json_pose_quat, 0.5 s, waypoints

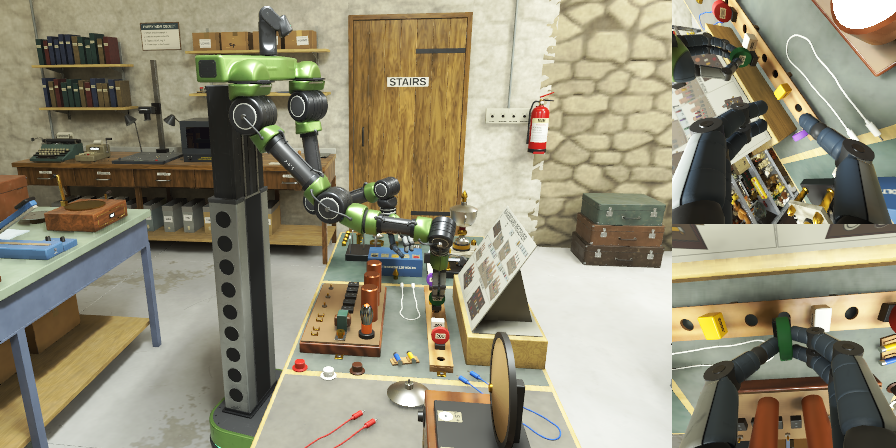R 669 -144 116, 0 0 -100, 23 -97 0, 7, tips 0 -12 143, 12 13 145, -12 13 145. L 521 32 182, 54 -40 -74, -55 50 -67, 34, tips 0 25 146, 12 -26 147, -12 -26 147. Base. Camera 879 -1680 801, -32 90 -29, 94 34 -1
{"right": {"position": [0.669, -0.144, 0.116], "rotation": [0.002, 0.993, 0.114, 0.002], "gripper": 0.007, "thumb": [0.000, -0.012, 0.143], "index": [0.012, 0.013, 0.145], "middle": [-0.012, 0.013, 0.145]}, "left": {"position": [0.521, 0.032, 0.182], "rotation": [0.175, -0.390, 0.848, -0.314], "gripper": 0.034, "thumb": [0.000, 0.025, 0.146], "index": [0.012, -0.026, 0.147], "middle": [-0.012, -0.026, 0.147]}, "base": [0.000, 0.000, 0.000]}

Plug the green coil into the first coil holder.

{"right": {"position": [0.617, -0.124, 0.249], "rotation": [0.002, 0.995, 0.091, 0.026], "gripper": 0.000, "thumb": [0.000, 0.014, 0.128], "index": [0.012, -0.012, 0.133], "middle": [-0.012, -0.012, 0.133]}, "left": {"position": [0.564, 0.059, 0.173], "rotation": [0.154, -0.791, 0.538, -0.248], "gripper": 0.029, "thumb": [0.000, 0.024, 0.146], "index": [0.012, -0.023, 0.147], "middle": [-0.012, -0.023, 0.147]}}
